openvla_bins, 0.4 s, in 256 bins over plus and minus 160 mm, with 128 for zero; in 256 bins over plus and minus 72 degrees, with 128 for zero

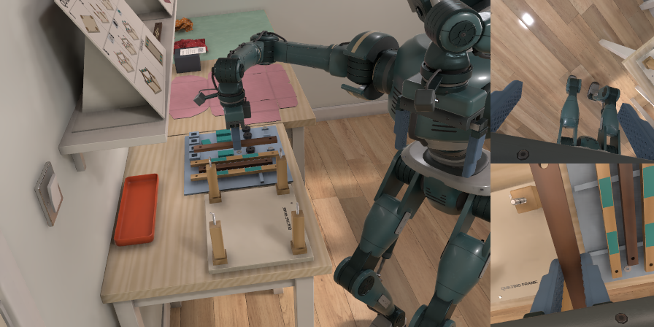R -23 -56 1325, 8 84 54, -10 -54 84, 21. L 302 -15 788, 8 83 55, -65 -37 66, 110. Base. Camera 840, -8 -83 -55

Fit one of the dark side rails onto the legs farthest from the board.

140 159 62 128 128 128 0 128 128 128 128 128 128 255 128 128 128
